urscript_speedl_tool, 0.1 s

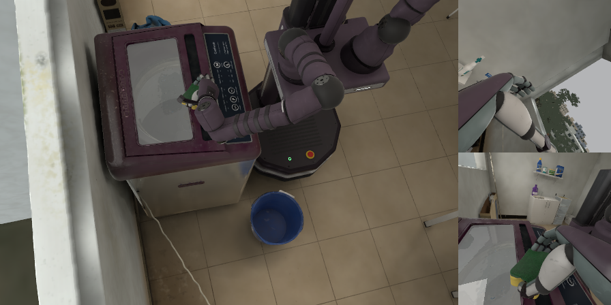R -36 1342 712, -37 89 27, 35 -14 93, 71, tips 16 -1 140, 21 85 140, 4 86 140, -13 88 136, -28 82 121. L 685 831 512, -97 -10 -23, -23 1 97, 114, tips 15 24 137, 21 -109 141, 4 -109 141, -13 -110 136, -28 -111 118. Camera 2386, 7 94 34, 100 -7 0

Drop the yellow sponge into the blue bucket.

speedl(in_tool([0.000, 0.000, 0.000, 0.00, 0.00, 0.00]), a=5) # right
rq_move(129) # right
set_thumb([0.000, 0.000, 0.000]) # right
set_index([0.000, 0.000, 0.000]) # right
set_middle([0.000, 0.000, 0.000]) # right
set_ring([0.000, 0.000, 0.000]) # right
set_little([0.000, 0.000, 0.000]) # right
speedl(in_tool([-0.001, -0.003, 0.003, 0.00, 0.00, 0.00]), a=5) # left
rq_move(0) # left
set_thumb([0.000, 0.000, 0.000]) # left
set_index([0.000, 0.000, 0.000]) # left
set_middle([0.000, 0.000, 0.000]) # left
set_ring([0.000, 0.000, 0.000]) # left
set_little([0.000, 0.000, 0.000]) # left
